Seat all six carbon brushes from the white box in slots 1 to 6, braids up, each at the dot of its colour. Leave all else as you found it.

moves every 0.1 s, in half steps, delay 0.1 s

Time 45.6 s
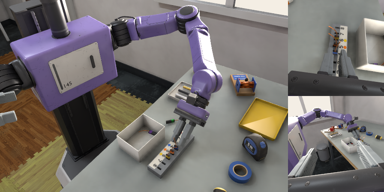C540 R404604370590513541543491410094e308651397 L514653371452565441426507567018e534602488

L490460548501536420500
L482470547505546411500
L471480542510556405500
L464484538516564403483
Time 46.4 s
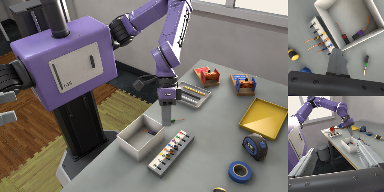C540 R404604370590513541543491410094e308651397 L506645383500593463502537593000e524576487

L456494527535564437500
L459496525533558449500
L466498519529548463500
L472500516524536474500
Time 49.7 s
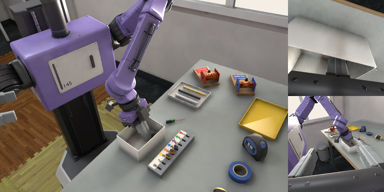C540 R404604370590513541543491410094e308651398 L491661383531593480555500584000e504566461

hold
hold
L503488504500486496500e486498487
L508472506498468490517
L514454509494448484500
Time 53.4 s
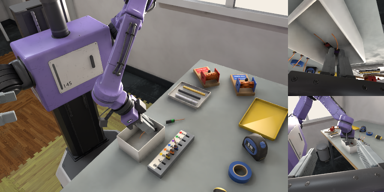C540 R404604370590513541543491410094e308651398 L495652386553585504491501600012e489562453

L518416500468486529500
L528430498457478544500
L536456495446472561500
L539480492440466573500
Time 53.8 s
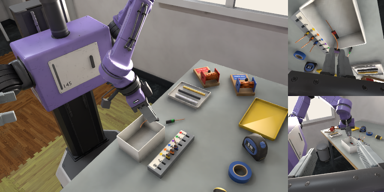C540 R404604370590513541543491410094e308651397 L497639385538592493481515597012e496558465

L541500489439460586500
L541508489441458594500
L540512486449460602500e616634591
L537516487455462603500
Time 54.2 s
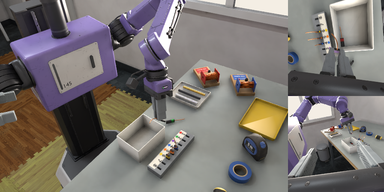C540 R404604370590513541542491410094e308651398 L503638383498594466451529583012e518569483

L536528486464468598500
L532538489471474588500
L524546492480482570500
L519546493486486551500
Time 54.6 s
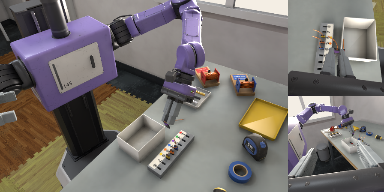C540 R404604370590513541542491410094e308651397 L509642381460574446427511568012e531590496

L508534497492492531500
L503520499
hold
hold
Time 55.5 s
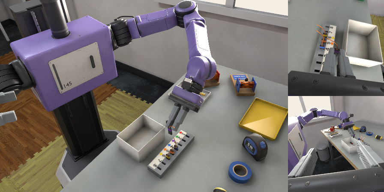C540 R404604370590513541543491410094e308651397 L511647380450563441424500564012e534600498

L521516479
L525520476
L526520475500500500500
L522518477
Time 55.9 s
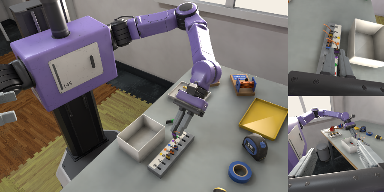C540 R404604370590513541543491410094e308651397 L515650376450563441424500565012e535601495

L519514483
L511512490
L506510496
L500510500
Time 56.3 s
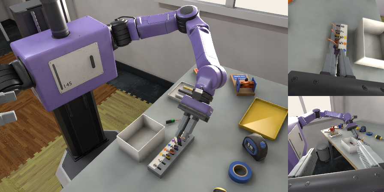C540 R404604370590513541543491410094e308651397 L518652373450563441424500565012e535603491

L499508502
L498510504
L498510504
hold
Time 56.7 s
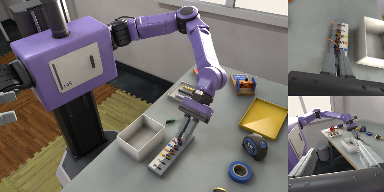C540 R404604370590513541543491410094e308651397 L518653373450563441424500565012e535603490

hold
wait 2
L499506502
L499510502500500500510
L498512504500500500506
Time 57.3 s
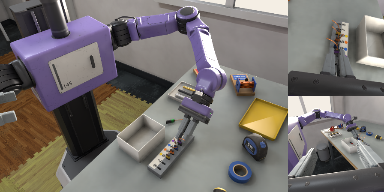C540 R404604370590513541543491410094e308651397 L518654373450563441424500565012e535604490

hold
hold
hold
hold
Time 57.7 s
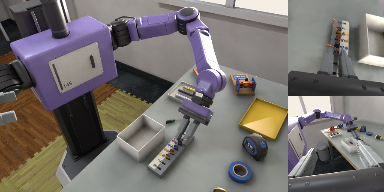C540 R404604370590513541543491410094e308651397 L518655373450563441424500565018e535604490

hold
L502486514509492500500
L507472528518482500500
L510456543530468501500
L512450554540456504500
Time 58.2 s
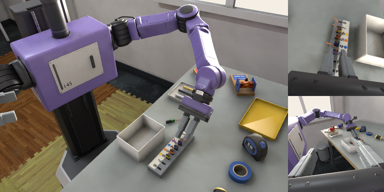C540 R404604370590513541543491410094e308651397 L519653375453566442420496560018e535602492

L505460558548442507500
L498474559554432513500e475424506
L489486555558422517500
L484490552560414522500
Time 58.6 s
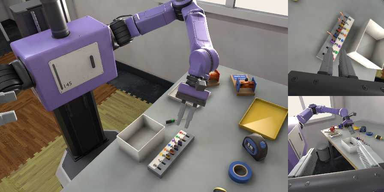C540 R404604370590513541543491410094e308651397 L520647383466578448407480530018e532592498

L480492550564406529500
L478494550564402533500
L479494548566400538500
L478492545566400543500
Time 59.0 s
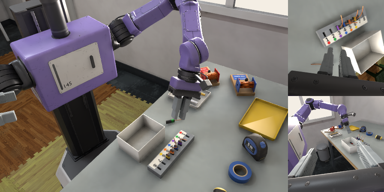C540 R404604370590513541543491410094e308651397 L517646391476589462410464473018e527580497

L480492541569402546500
L482492538568406548500
L484494532568414548500
L488498530565422549500e494500430
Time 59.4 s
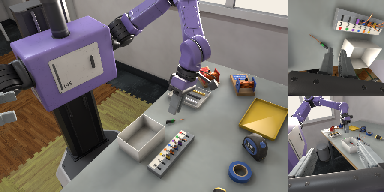C540 R404604370590513541543491410094e308651397 L514644397468593481449466421018e523574493

L490514526562432546500
L491530522556442540500
L494542517544458532500
L496544513533470525500
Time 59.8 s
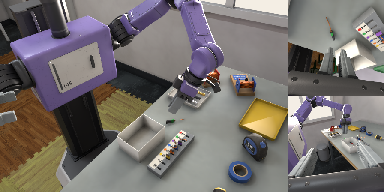C540 R404604370590513541542491410094e308651397 L513646401450586496489489401018e522574486

L497534510520484514500
hold
hold
L496502503502498501500
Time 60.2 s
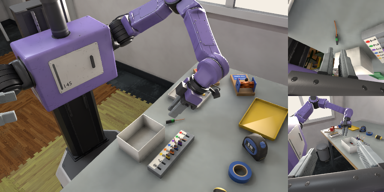C540 R404604370590513541543491410094e308651397 L513651402443582500499500400018e524577482

hold
hold
L495506497501492494483
L492512489500486487500
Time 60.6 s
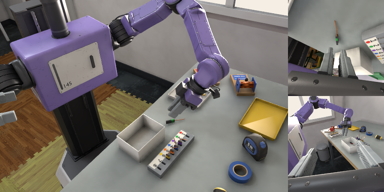C540 R404604370590513541543491410094e308651397 L513651402442582500500500400018e524578481

L488520483501478479500
L487524481501472476500
L487524481503472475500
L488522483501474479500
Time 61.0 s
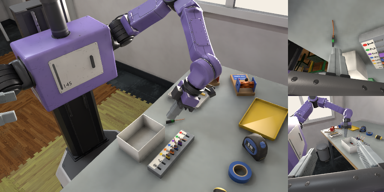C540 R404604370590513541543491410094e308651397 L511654399452587495511501401000e522575482

L492524489502482483500
L494526495
L496524503
L497518507
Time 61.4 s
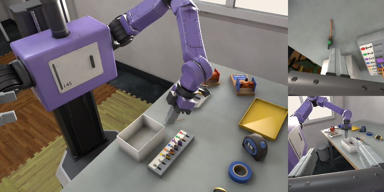C540 R404604370590513541543491410094e308651397 L510658397460591492521500402000e520573480

L497510512
L495506515
L497502516
L497502516
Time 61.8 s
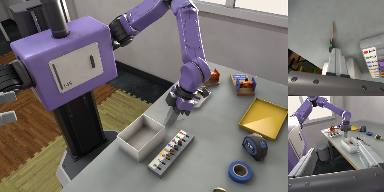C540 R404604370590513541543491410094e308651397 L510660398460591491521500402000e521573481

L497502516
L495502515
L496500513
L497500510
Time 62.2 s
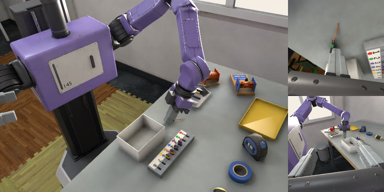C540 R404604370590513541543491410094e308651397 L509660400460591491521500402000e521573483

hold
L497502505
hold
hold
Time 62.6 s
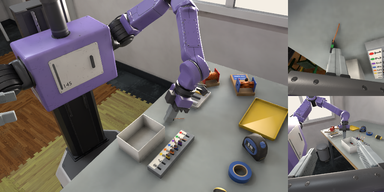C540 R404604370590513541543491410094e308651397 L509660401460591491521500402000e521572484

hold
hold
hold
L506484510497500512500
L514468518495500524517
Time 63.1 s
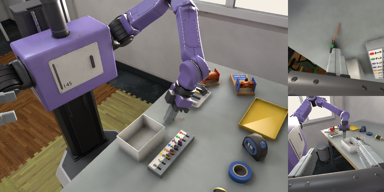C540 R404604370590513541543491410094e308651397 L509660401460591491521500402000e521572484

L520454523494500530500
L521452526494500530500
L514464518494500522500
hold
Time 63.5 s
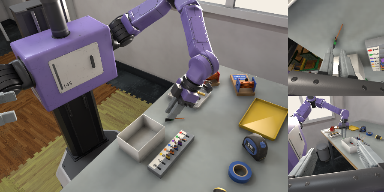C540 R404604370590513541543491410094e308651397 L512654403449585489521500402018e524576489

hold
hold
hold
hold
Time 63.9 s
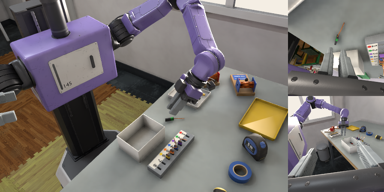C540 R404604370590513541543491410094e308651397 L513651404444582488521500402018e525577491

hold
L493512505503502495500
L488524507503504488500
L481534507504506482500
L479538507503506479500
L484536506503504484500e491492463
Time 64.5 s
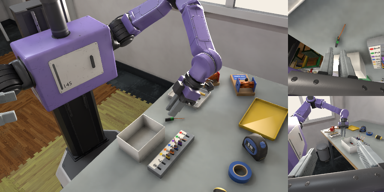C540 R404604370590513541543491410094e308651397 L511654405448584490519500402018e524576490

L488530506
L495522506
L497514507
L497506510
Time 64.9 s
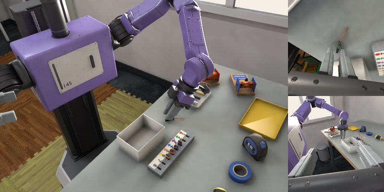C540 R404604370590513541543491410094e308651398 L510659405453588492518500402018e523574488

L497500510
L497496510
L497496512
L497496512
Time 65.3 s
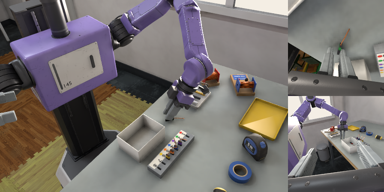C540 R404604370590513541543491410094e308651398 L509659406453588492518500402018e523574489

L496496513
L496498513
L496500513
hold
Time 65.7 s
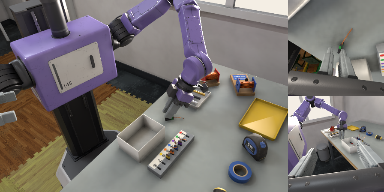C540 R404604370590513541543491410094e308651398 L509659408453588492518500402018e523574491

hold
hold
L498500504
hold
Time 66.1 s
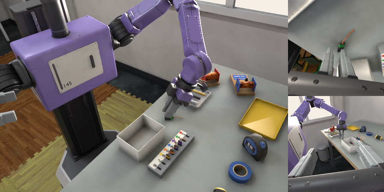C540 R404604370590513541543491410094e308651398 L509659409453588492518500402018e523574492

hold
hold
L507502499498498504500
L515504496497498510500
L519504493498498514500
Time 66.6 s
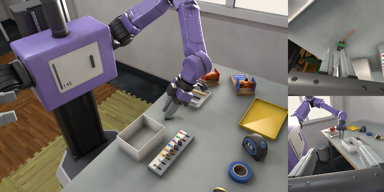C540 R404604370590513541543491410094e308651398 L509659409453588492518500402018e523574492

L518506495498498514500
L511506496
L504508500
L501510503
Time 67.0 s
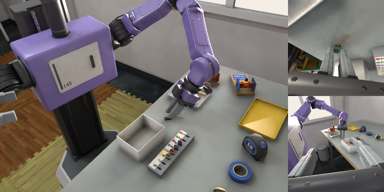C540 R404604370590513541543491410094e308651398 L512659407447584490519500402018e525578491

L499512502
L498512504
L498510504
L498508504
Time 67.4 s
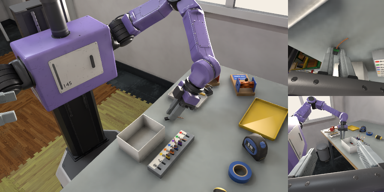C540 R404604370590513541543491410094e308651398 L512661407446584490519500402018e526578490

hold
hold
L499502502500498500490
hold
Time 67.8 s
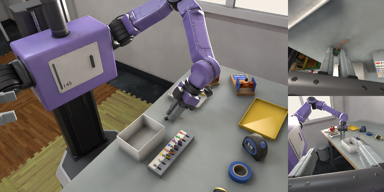C540 R404604370590513541543491410094e308651398 L512661407446584490519500402017e526579490

hold
hold
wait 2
L498486504498502499500
L498468504497504496500
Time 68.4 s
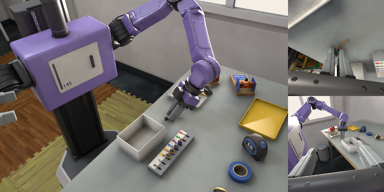C540 R404604370590513541543491410094e308651398 L512661407446584489520500402012e526579491

L497444501490512489500
L496426498481522480500
L498420495469536467500
L500426491462548459500
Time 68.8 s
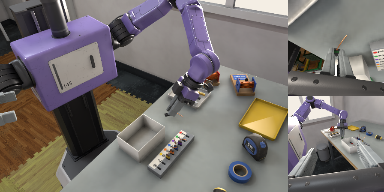C540 R404604370590513541543491410094e308651398 L512655407450586488514495401012e524576493

L502446487455562451500
L502468486450574447500
L506488483447584444500e496496509
L510500480447592444500
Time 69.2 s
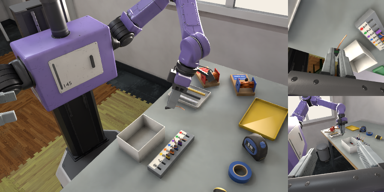C540 R404604370590513541543491410094e308651398 L513645405467592480480473406012e521572499

L513506477447600444500
L515508474448604446500
L516508472448606451500
L517508470449606458500
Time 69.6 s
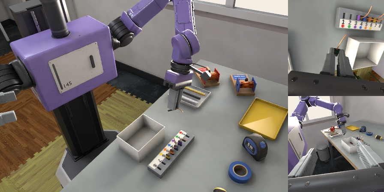C540 R404604370590513541543491410094e308651397 L515645401481592467428464441012e522573504

L517508468448606464500
L517508468447602468500
L517508468445596476500
L516506468445588480500
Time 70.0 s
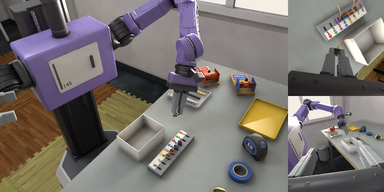C540 R404604370590513541543491410094e308651398 L517646395477586454403474501012e527583506

L514506471446576487500
L510504474449566491500
L508504479456554494500
L506502483463540498500
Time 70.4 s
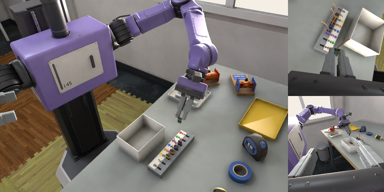C540 R404604370590513541543491410094e308651398 L520647390460573445413489548012e532594506

L503502490476526499500
hold
hold
hold
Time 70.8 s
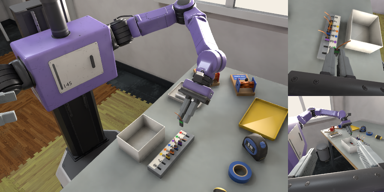C540 R404604370590513541543491410094e308651398 L521647388451565442423499564012e533599505

hold
hold
L498504495
L500508487
L501512476
